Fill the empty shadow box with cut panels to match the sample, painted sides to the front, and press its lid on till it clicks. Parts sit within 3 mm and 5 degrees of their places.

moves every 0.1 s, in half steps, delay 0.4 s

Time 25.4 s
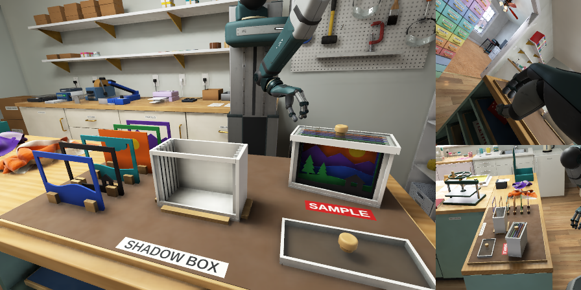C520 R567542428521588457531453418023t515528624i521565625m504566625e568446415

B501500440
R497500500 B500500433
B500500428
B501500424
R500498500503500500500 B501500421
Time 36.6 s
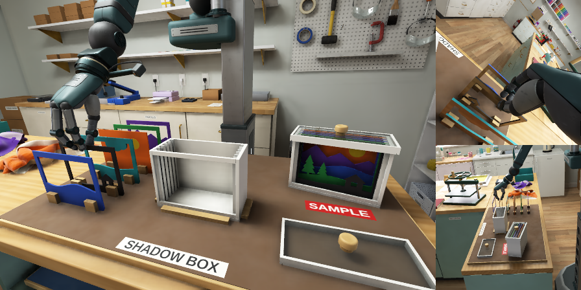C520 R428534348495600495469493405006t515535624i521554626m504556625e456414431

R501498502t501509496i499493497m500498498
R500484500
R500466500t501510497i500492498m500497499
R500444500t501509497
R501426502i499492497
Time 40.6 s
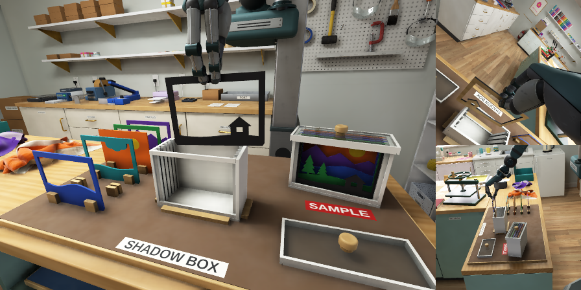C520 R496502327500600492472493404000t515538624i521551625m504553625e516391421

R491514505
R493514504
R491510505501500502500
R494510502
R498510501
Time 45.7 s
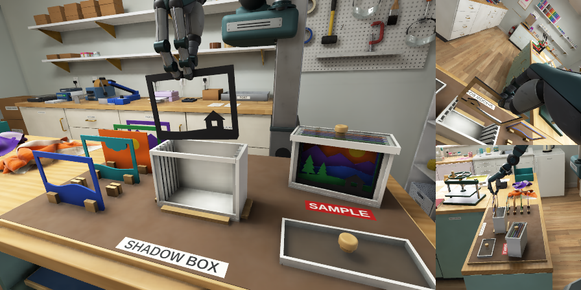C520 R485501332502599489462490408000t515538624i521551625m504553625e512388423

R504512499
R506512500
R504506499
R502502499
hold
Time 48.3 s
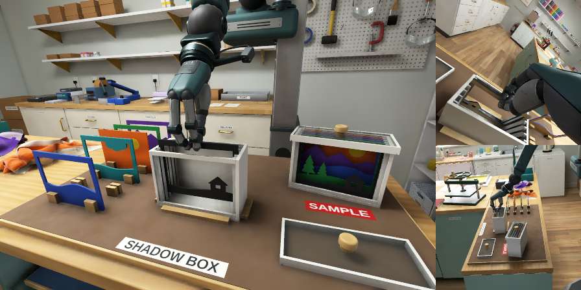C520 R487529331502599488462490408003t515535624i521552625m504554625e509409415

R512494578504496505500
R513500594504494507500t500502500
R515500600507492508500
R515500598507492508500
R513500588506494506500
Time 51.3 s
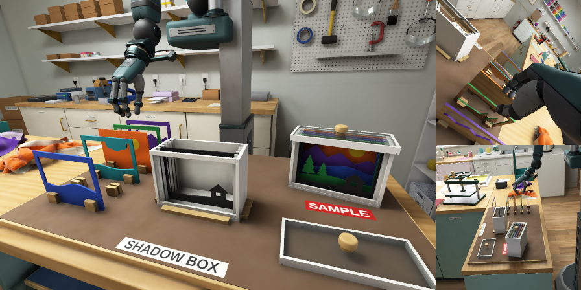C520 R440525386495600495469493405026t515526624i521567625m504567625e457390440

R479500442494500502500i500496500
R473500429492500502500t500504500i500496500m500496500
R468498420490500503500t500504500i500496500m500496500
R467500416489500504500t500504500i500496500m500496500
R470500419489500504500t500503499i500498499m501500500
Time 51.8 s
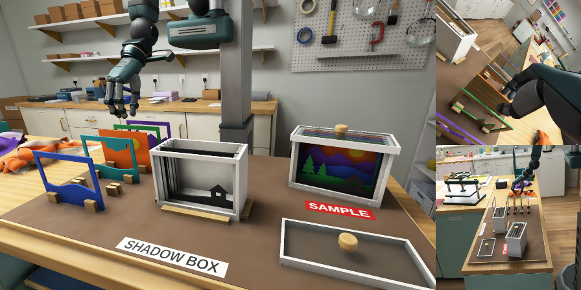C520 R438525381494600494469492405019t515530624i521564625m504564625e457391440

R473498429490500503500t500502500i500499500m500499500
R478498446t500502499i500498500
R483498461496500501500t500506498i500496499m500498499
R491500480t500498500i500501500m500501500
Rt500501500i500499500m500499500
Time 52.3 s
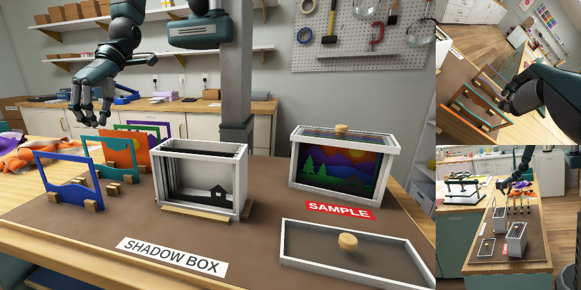C520 R430525359491599486469484406009t515535624i521559625m504560625e455400436

Rt500504499i500498499
Rt501508498i500495498m500497499
B499500500
B493500500
Rt499493502i500504502m500502501 B482500500
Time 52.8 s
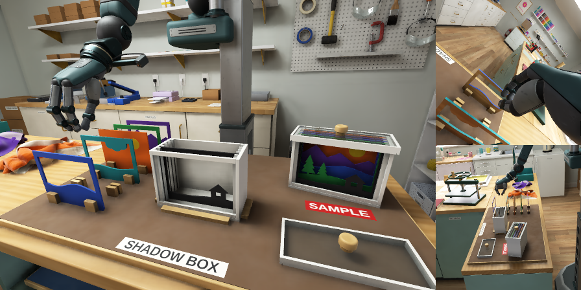C520 R427525352490598484469481407006t515537623i521557625m504559625e455405434

B469500500
B457500500
Rt500497501 B447500500
B441500500
B437500500
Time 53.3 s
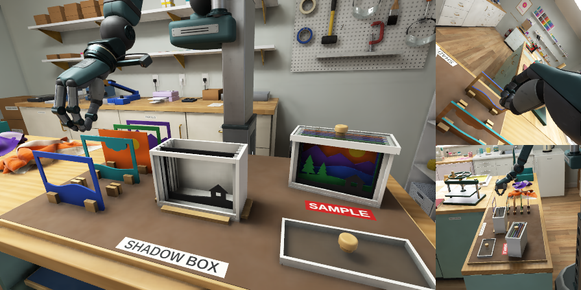C520 R429525351491598483469481407000t516542622i521555624m504557624e458405433

B436500500
B439500500
B444500500
B451500500
B461500500
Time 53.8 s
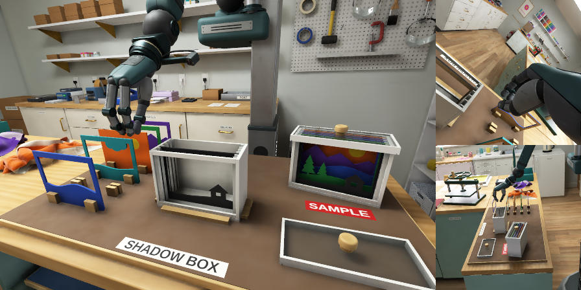C520 R461525341490598484469481407008t515535624i521558625m504558625e485405424

B473500500
B486500500
hold
hold
hold
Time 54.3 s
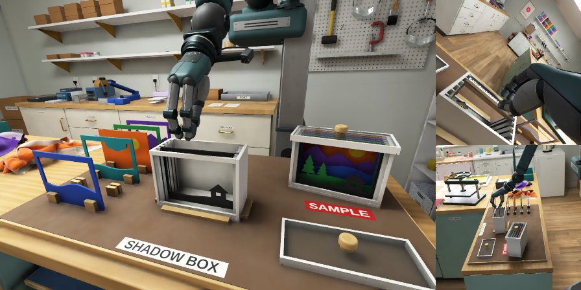C520 R486525333490598484469481407008t515535624i521558625m504558625e512405416

hold
R503502501
R503512503
R503524503
R504528501
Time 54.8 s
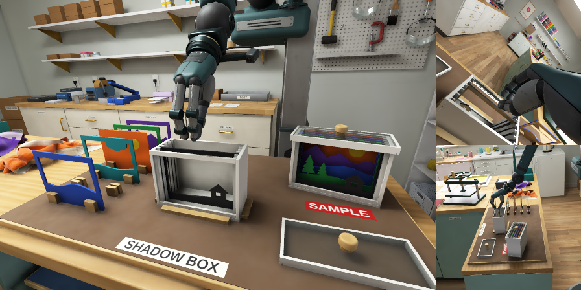C520 R487525332490598484469481407008t515535624i521558625m504558625e515405414

R503524501
R501520502
R500514500
R500512500
R501510502
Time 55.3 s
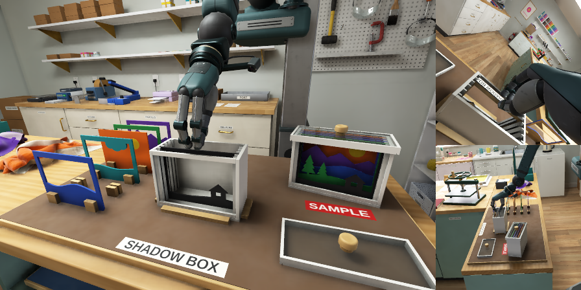C520 R488530333491598484469481407008t515535624i521558625m504558625e515408413

Rm500501501
R500504500
hold
hold
Rt500505500i500495500
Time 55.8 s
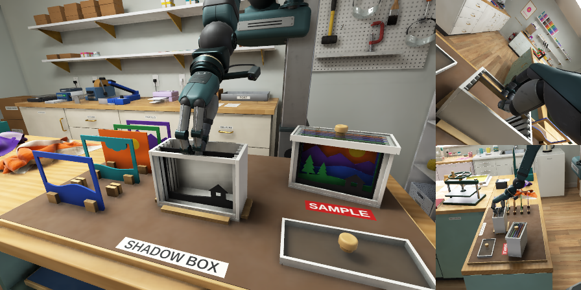C520 R488533333490598483469481407008t515535624i521558625m504558624e515411413

hold
Rt500505500i500496500
Rt500504500i500500499
Rt500501500i500497499m500501501
Rt500504498i499494498m500499500
Rt501507497i499491497m500498499
Rt501509496
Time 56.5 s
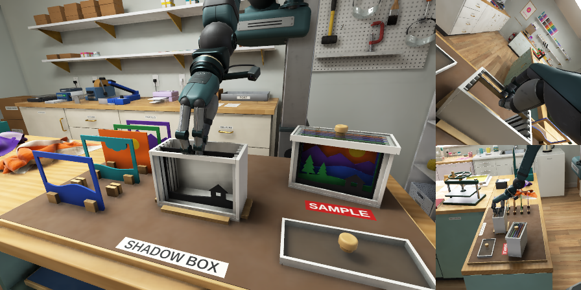C520 R488533333490598483469481407002t515539624i521555626m504556624e514412413

R501502497t501510497
R499498498
R500492500t501509497
R500482500
R502474499502500499500
R502464499508500498500
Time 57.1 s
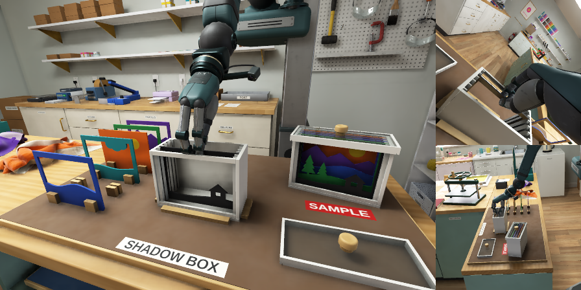C520 R488533333490598483469481407000t515540624i521554625m504555624e514412413

R499454498511500494500
R499446496515500493500
R499438496515500495500
R499432498
R501432502
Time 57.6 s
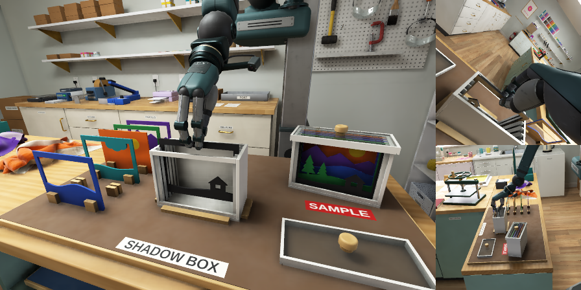C520 R488529333491598485469483406000t515541624i521554625m504556624e515407414

R501438502
R500446500
R500460500
R502474499
R502486499
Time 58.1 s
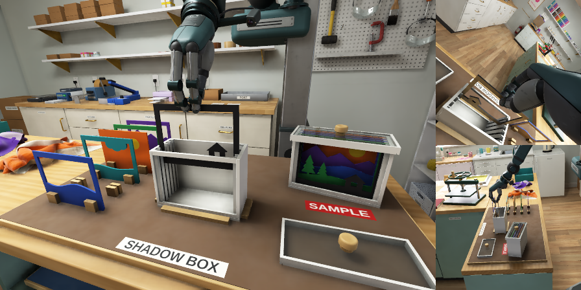C520 R488512332495600494469493405000t515541624i521554625m504556624e517395418

hold
hold
hold
B499500500
B496500500
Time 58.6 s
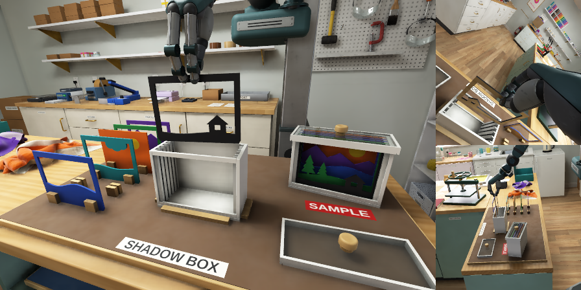C520 R488502332495600494469493405000t515541624i521554625m504556624e518388421

R501500502 B494500500
hold
hold
hold
hold
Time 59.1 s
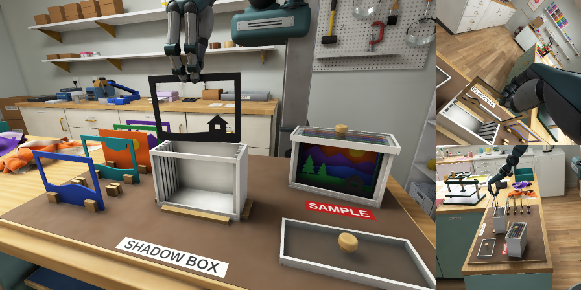C520 R488502332495600494469493405000t515541624i521554625m504556624e518388421

hold
hold
Rm500497499
hold
hold
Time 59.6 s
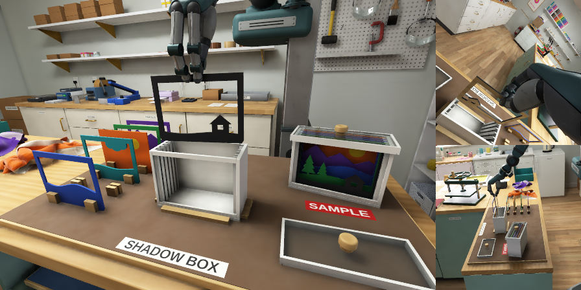C520 R489502332495600494469493405000t515541624i521554625m504556624e519388421

hold
R494502496497504499500
R487504492495508497500
R485508492494508496500
R489510493495506497500
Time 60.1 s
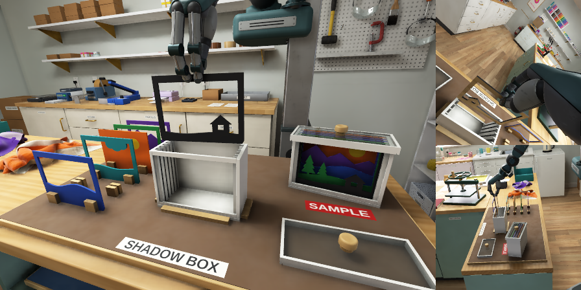C520 R490502332495600494469493405000t515541624i521554625m504556624e519388421

R494512496
R498514501
R495510504
R490506503
R492506502500500500500
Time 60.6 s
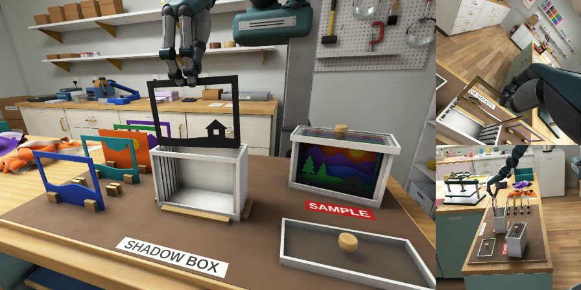C520 R487504330497600491464490407000t515541624i521554625m504556624e518391420

R499510503
R503512501
R504512499
R504508499
hold
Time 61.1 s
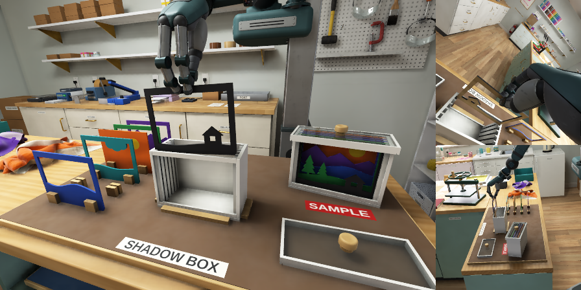C520 R486506330496600491463490408000t515541624i521554625m504556624e517393419

hold
hold
R504514499i500494499
R508530498
R506548498
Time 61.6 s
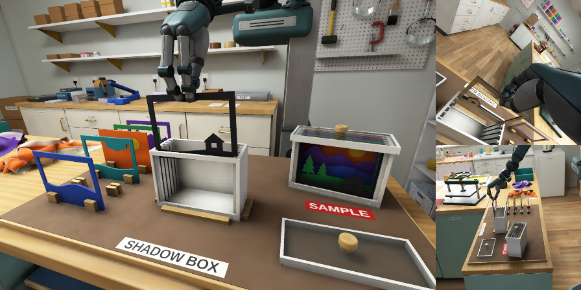C520 R486509330496600491463490407000t515541624i521554625m504556624e517394418

R502560499
R501566502
R501560502
R501546502
R501528502
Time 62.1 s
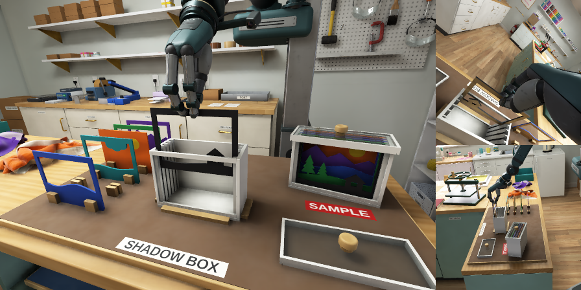C520 R487517330497600491464490407000t515541624i522554626m504556624e517398416

R501512502
R500502500
R500500500
hold
Rt501507498i499495498m500498499
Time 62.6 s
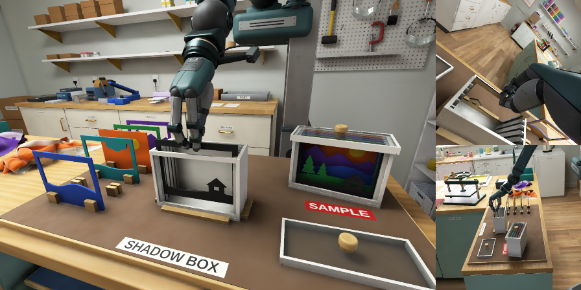C520 R487529330497600491464490407000t515541624i522554626m504556624e515409413

Rt500502499i500498499m500499499
R500502500t500499500i500501500m500501500
Rt500497500i500504500m500504500
Rt500496500i500506500m500506500
R501496502t500488500i500514499m500512501
R501490504m500508501
R506480511i499507500
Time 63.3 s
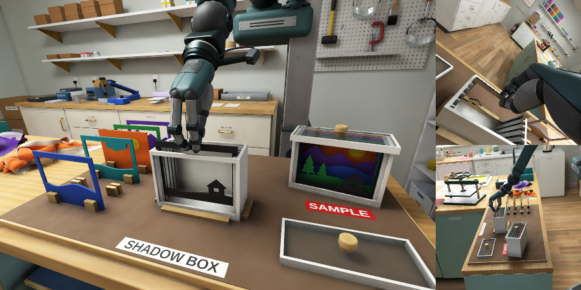C520 R487529330497600491464490407001t515539624i522554626m504556624e515410413

R509474522
R520482548
R532494574503498501500
R540500590505494503500
R541500594506492504500
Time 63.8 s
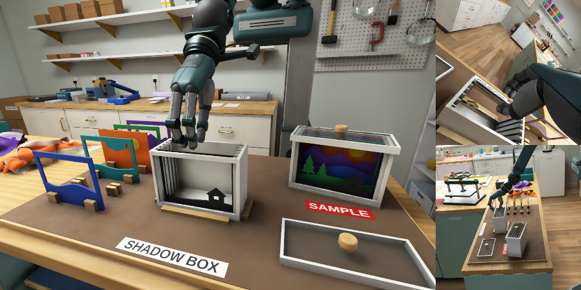C520 R488526331497599491464490407025t515527624i521568625m504567625e516407413

R540500592505494503500
R536500585505496503500
R528500569503496501500
R522500548
R512500525
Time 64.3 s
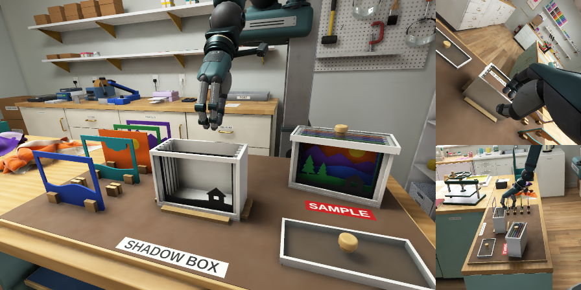C520 R496525350495600492467491406026t515527624i521568626m504567625e518395418

R502502508502500499500
R500500500
R500500500
B501500500
B507500500
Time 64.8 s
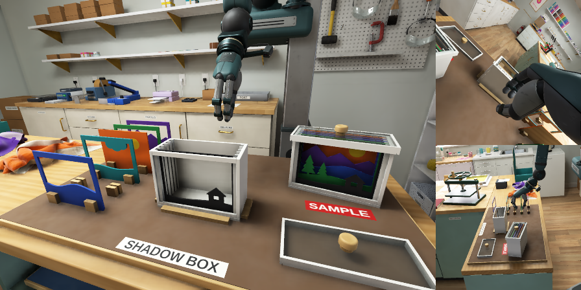C520 R503525366494600494470492405026t515527624i521568626m504567625e519390420

B518500500
B531500500
B543500500
B552500500
B559500500
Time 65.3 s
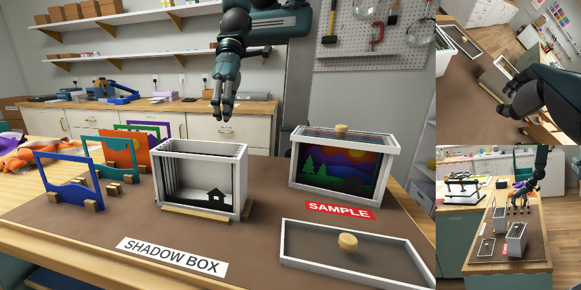C520 R501525366494600495470493405026t515527624i521568626m504567625e518390420

B563500500
B564500501
B562500501
B559500500
B552500500
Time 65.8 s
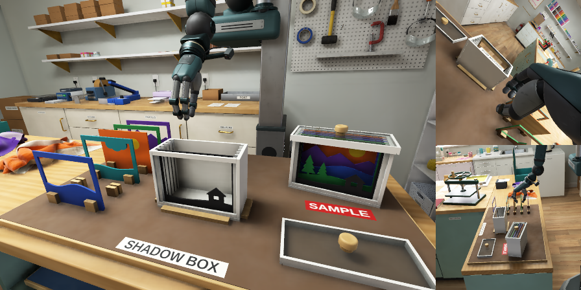C520 R476525374494600495470493405026t515527624i521568626m504567625e496390428

B542500500
B530500500
B517500500
hold
hold
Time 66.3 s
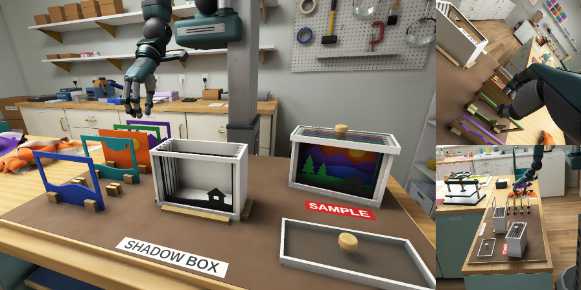C520 R446525384494600494470493405026t515527624i521568626m504567625e465390437

hold
hold
hold
hold
hold
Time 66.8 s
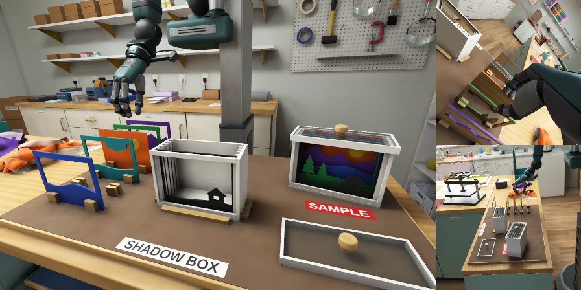C520 R441525386494600495470493405026t515527624i521568626m504567625e457390440

R502522499t500503500i500495499m500497500
R500542500499502498500t500505500i500494499m500496500
R500546500i500494500m500496500
R502536499t500504500i500496500m500496500
R503522501t500504500i500496500m500496500
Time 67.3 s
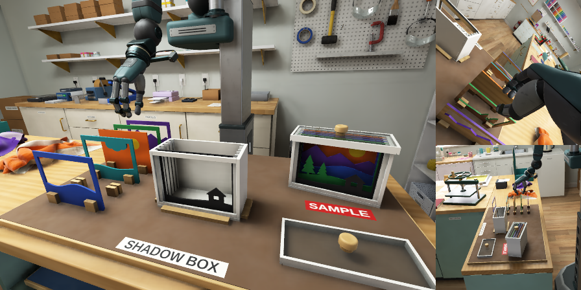C520 R441525386494600494470493405026t515527624i521567626m504567625e457390440

Rt500504500i500495500m500496500
Rt500504500i500496500m500496500
Rt500504500i500495500m500496500
Rt500504500i500495500m500495500
Rt500504500i500495500m500495500
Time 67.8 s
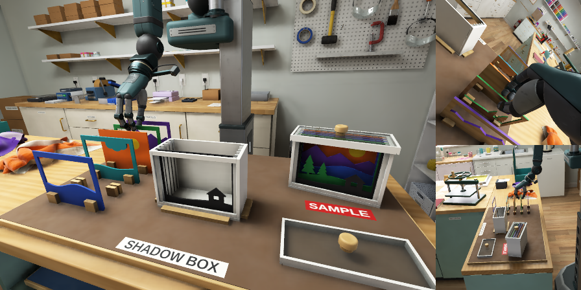C520 R441535386495600494469493405012t515533624i521559625m504560625e456398436

Rt500504500i500496500m500495500
R500498500t500502499i500498499m500500499
R500484500t501506498i500496498m500500499
R500466500t501510496i500494497m500499498
R501444502t501510496i499493497m500498499
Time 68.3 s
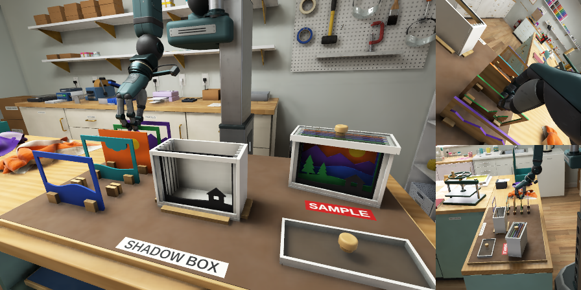C520 R441535386495600494469493405001t515538625i521553626m504554625e456398436

R501426502t501510497m500497499
R500410500t501509497
R501402497
R503408482
R505420463499498498500
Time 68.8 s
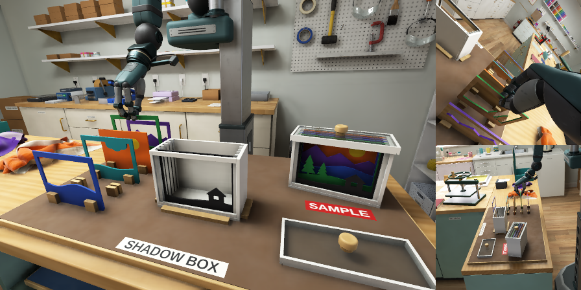C520 R441526386495600494469493405000t515539624i521552625m504554625e457392439

R508452432499498498500
R511482410499496496500
R512498400499496496500
R514500399499496496500
R514500405499498496500
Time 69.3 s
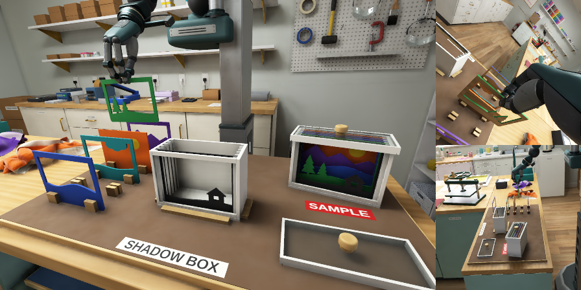C520 R442502380496600493470492405000t515539624i520552625m504554625e462374450

R513500416497498497500
R510500434497500497500
R506500454
R505498475
hold
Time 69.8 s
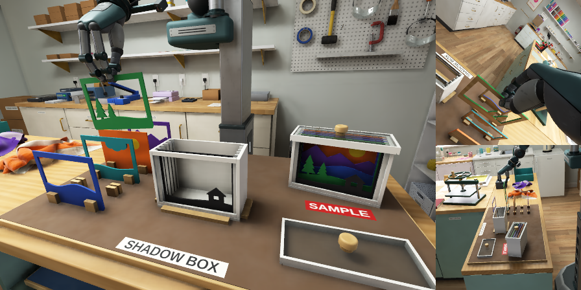C520 R444502356499600494472494404000t515539624i520552625m504554625e464383442

hold
hold
B499500500
B493500500
B481500500
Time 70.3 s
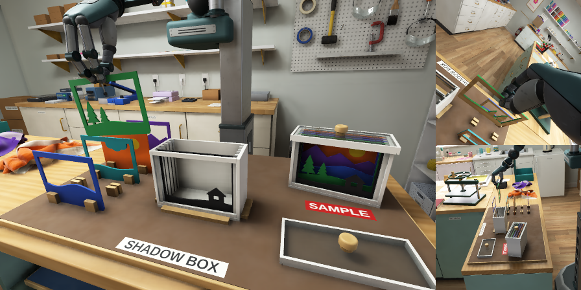C520 R446502346501600492472493404000t515539624i520552625m504554625e465389438

B467500500
B455500500
R506500498 B446500500
B440500500
B438500500
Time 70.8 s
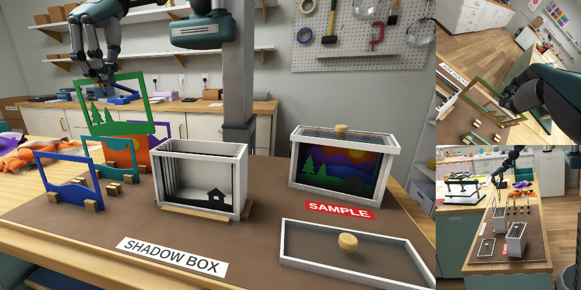C520 R450502344501600492472493404000t515539624i520552625m504554625e468388437

B440500500
B444500501
B452500501
R496500501500500500500 B462500500
B475500500
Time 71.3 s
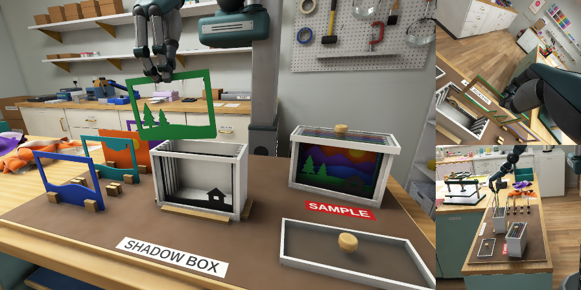C520 R480502335501600492472493404000t515539624i520552625m504554625e496389428

B489500500
hold
R497498503
hold
hold
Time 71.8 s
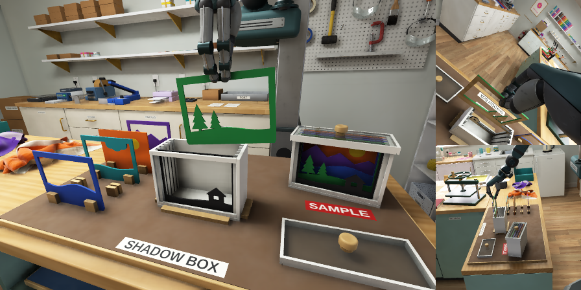C520 R500502328500600492473493404000t515539624i520552625m504554625e518389421

hold
hold
hold
hold
hold
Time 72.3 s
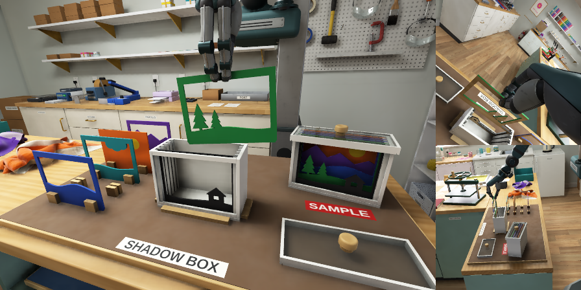C520 R500502328501600492473493404000t515539624i520552625m504554625e519388421

R485500507
R468502512499502503500
R457502516499506503500
R451502518499508503500
R459504515
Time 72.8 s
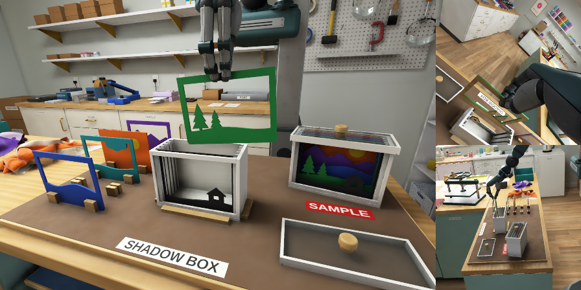C520 R500502328501600492473493404000t515539624i520552625m504554625e519388421

R470510512499504503500
R483514505
R494516502
R494512502501500502500
R492510502
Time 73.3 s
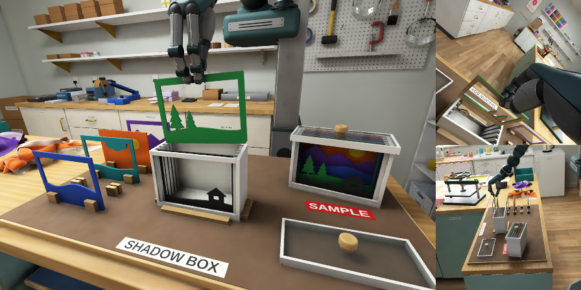C520 R489503332498600491468491406000t515539624i520552625m504554625e514388423

R494508502
R498510501
R503512501
R504512501
hold
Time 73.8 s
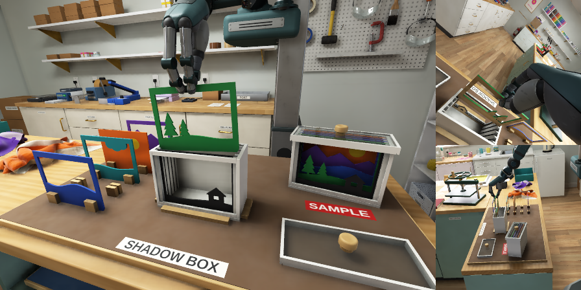C520 R486506333497600491468491406000t515539624i520552625m504554625e513391422

R502502499500500500500t500509497
hold
hold
R504514501
R508530499499500498500
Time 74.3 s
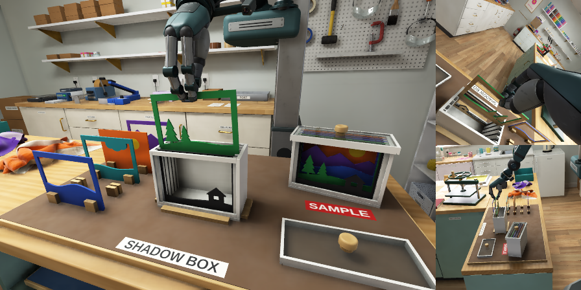C520 R487509333497600491468491406000t515539624i520552625m504554625e512392421

R508548498
R503560497
R500564500
R501560502
R501544502
R500528500
